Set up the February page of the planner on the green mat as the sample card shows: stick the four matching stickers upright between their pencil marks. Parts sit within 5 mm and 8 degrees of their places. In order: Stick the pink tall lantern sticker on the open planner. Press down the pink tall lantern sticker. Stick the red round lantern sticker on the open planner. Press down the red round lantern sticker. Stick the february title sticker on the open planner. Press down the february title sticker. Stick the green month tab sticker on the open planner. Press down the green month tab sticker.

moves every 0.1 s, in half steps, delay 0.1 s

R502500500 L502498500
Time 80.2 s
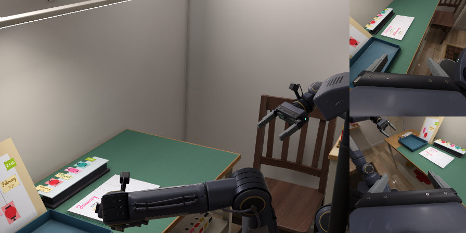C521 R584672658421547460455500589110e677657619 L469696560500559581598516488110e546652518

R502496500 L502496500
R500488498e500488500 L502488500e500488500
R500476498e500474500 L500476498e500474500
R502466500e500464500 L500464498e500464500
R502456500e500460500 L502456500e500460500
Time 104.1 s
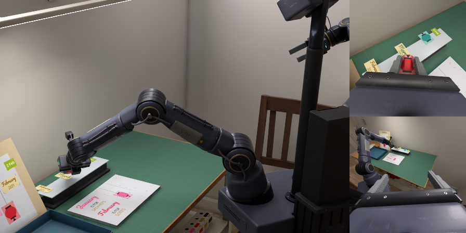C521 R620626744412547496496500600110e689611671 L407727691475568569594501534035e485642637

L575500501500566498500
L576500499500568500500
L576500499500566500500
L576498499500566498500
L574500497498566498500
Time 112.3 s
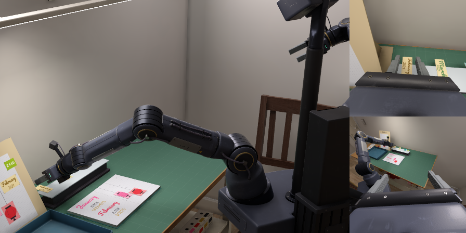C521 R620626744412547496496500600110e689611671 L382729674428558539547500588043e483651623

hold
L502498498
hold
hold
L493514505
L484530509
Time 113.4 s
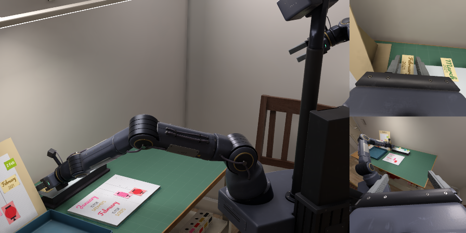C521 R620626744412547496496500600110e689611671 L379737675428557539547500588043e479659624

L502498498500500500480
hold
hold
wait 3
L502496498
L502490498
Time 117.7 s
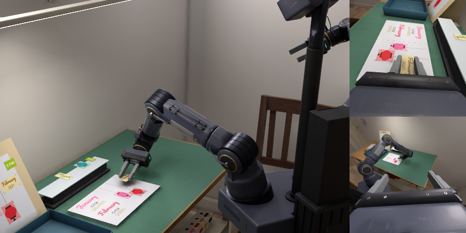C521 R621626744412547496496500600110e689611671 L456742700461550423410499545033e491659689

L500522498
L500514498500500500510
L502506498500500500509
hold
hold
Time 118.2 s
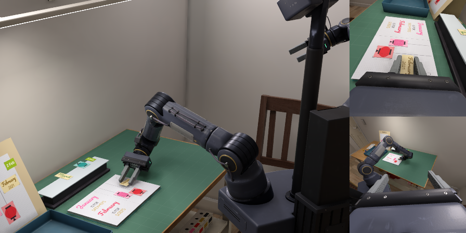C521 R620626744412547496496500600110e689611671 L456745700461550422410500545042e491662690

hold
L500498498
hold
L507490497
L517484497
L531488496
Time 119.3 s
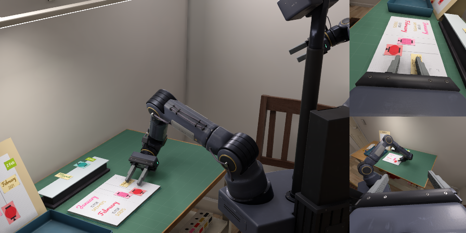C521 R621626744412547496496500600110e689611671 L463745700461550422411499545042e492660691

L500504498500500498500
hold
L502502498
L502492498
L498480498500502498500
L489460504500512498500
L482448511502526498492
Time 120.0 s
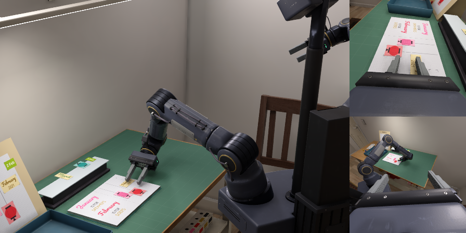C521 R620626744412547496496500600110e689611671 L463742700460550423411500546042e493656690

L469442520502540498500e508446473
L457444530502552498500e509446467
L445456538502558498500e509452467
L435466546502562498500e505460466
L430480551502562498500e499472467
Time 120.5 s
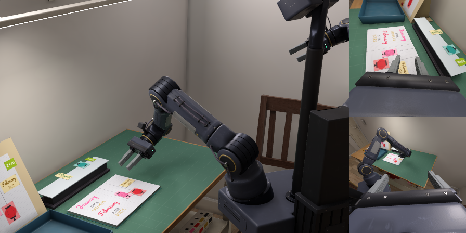C521 R621626744412547496496500600110e689611671 L451728708432552449440500580034e495642681

L430492555502562498500
L430498555501562496500
L429498557501564496500
L432498555503564496500
L436500552501562496500
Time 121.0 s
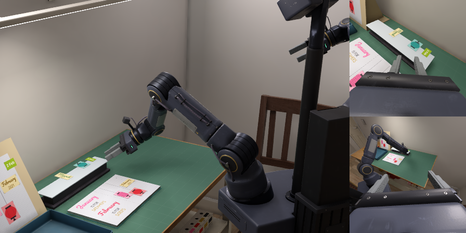C521 R620626744412547496496500600110e689611671 L434727723417555491489501599034e494639674

L443500548500556498500e481508463
L450500543500550498500e478514467
L458500536501544496500
L465502530501536496500
L480510516502520498500
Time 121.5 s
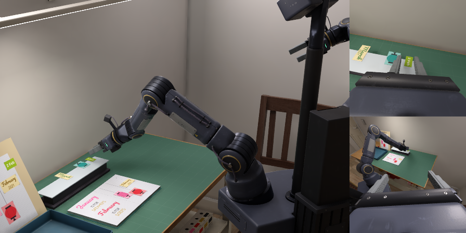C521 R620626744412547496496500600110e689611671 L418727736426557534542501591034e489641665

L495516503502506500500
L500514498
L500508498
L500504498
hold
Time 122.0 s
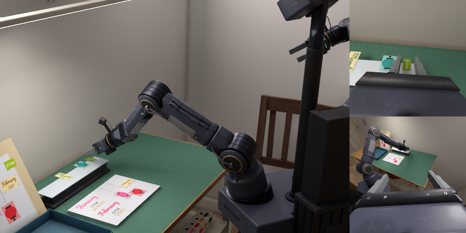C521 R620626744412547496496500600110e689611671 L416730738428557539547500588034e487644664

hold
L489514504
L480530508
L486530507
L498518502
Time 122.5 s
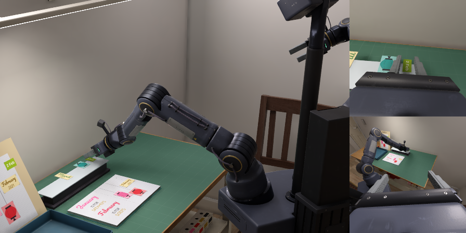C521 R620626744412547496496500600110e689611671 L414734739428557538547500588034e485648666

L502506498
hold
hold
L502498500500500500480
hold
hold
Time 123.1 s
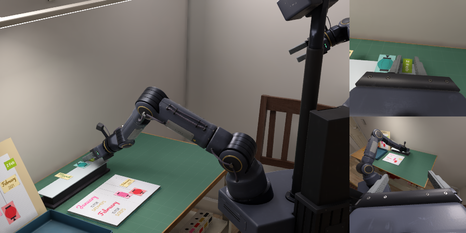C521 R620626744412547496496500600110e689611671 L413737739428557538547500588034e484650667

L500498498
hold
hold
hold
L502490498
L502482498
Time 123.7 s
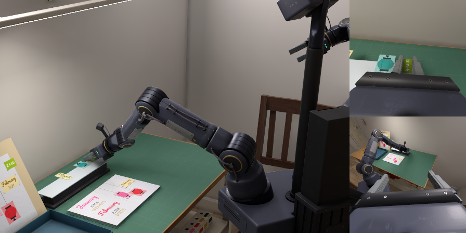C521 R620626744412547496496500600110e689611671 L413737739428557538547500588025e484649667

L502472498
L500468498
L500478498
hold
hold
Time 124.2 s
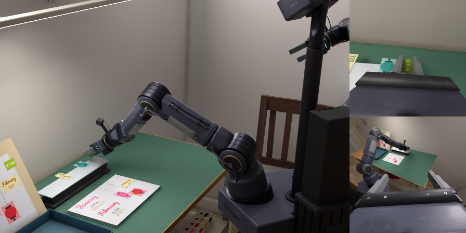C521 R620626744412547496496500600110e689611671 L413731739428557538547500588025e486645666

hold
L506488493500488502500
L513478486502472502500
L522480480502462502500
L532488474500456502500
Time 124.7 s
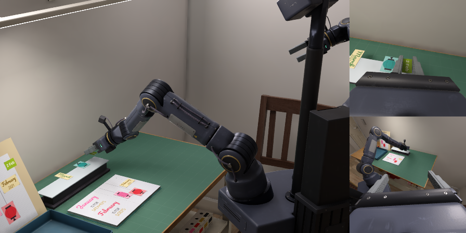C521 R620626744412547496496500600110e689611671 L415728738423556529535499594025e488644668

L542490466500448502500
L549494461499440504500e514506540
L551496459499436504500
L554500458499434504500
L557504459499434504500
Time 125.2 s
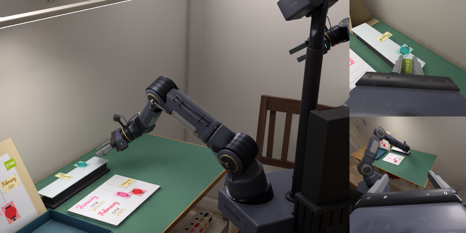C521 R620626744412547496496500600110e689611671 L428727727418554480476500597025e493644681

L559508459497434504500
L555514460497436504500
L555522462498436502500e500556541
L550528467498440502500
L542530474498446502500
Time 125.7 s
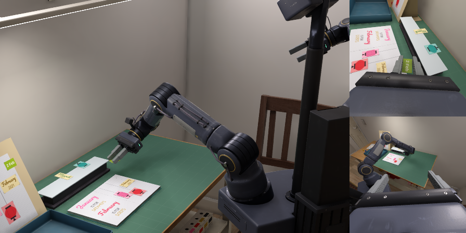C521 R620626744412547496496500600110e689612671 L443732717442551437426500567025e495656693

L535528479498454502500
L526524485498464502500
L514524491500480502500
L505522495
L500514498500500500500
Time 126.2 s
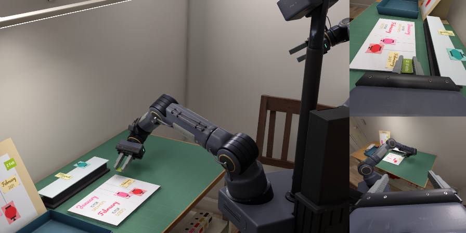C521 R620626744412547496496500600110e689612671 L449739714461550423411500545025e495667697

L500508498
hold
L500500498
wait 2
L500510498
L500522498
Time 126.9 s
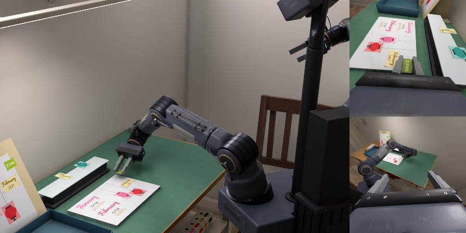C521 R621626744412547496496500600110e689612671 L449741714461550423411500545025e495669698

L500522498
L500516498502500500510
hold
hold
hold
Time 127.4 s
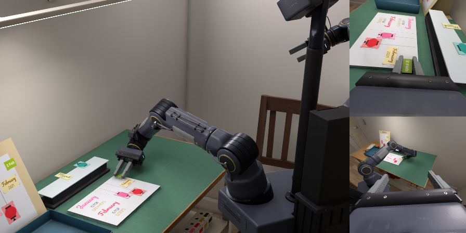C521 R620626744412547496496500600110e689612671 L449745713461550423411500545032e495671699

L502498498
L507490497
L515484497
L526488495
L532498494
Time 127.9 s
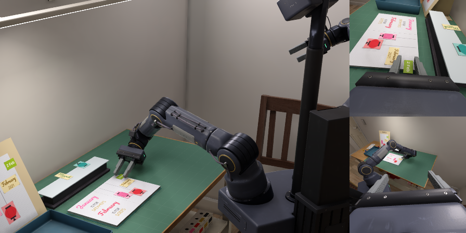C521 R620626744412547496496500600110e689612671 L451743713461550423411499545035e495668698

L521508496e496504497
L509516498
hold
L500504498
hold
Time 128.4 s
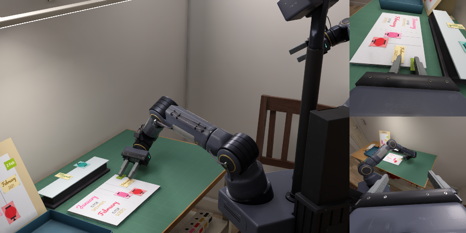C521 R621626744412547496496500600110e689612671 L455745713461550423411500545035e495669698

hold
L500492498
L503478496500500498540
L506458491500500500540
L514442482500500500540e507442485
L521432469500500500540e513422476
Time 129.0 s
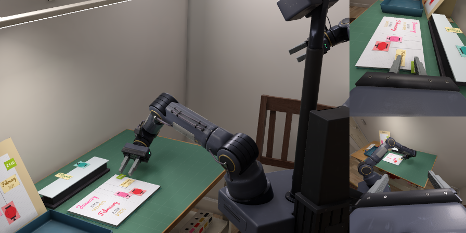C521 R620626744412547496496500600110e689612671 L456739712461550423411500545035e495665696

L529430459500500500540
L534436452500498500540
L537442448500498500540
L535452450500500500535
L532460455
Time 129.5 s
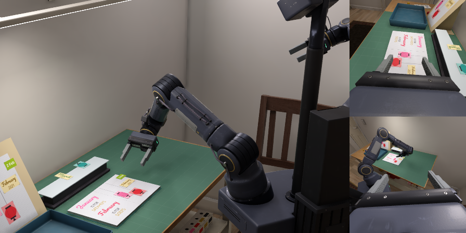C521 R621626744412547496496500600110e689611671 L465720698460550423411500546095e499640684

L526468464
L520474471
L512484482
hold
hold
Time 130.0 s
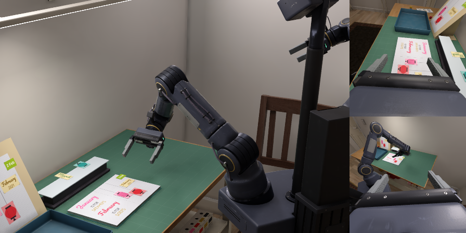C521 R621626744412547496496500600110e689611671 L469715692461550423411500545110e500634679

hold
hold
hold
hold
hold
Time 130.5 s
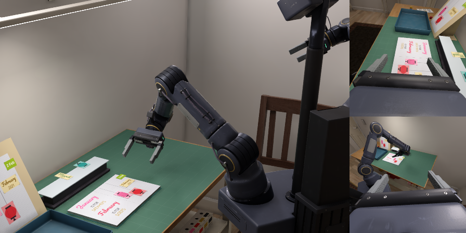C521 R621626744412547496496500600110e689611671 L469715692461550423411500545110e500634679

hold
hold
hold
hold
hold
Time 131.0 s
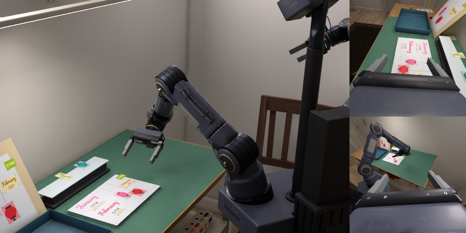C521 R621626744412547496496500600110e689611671 L469715692461550423411500545110e500634679

done
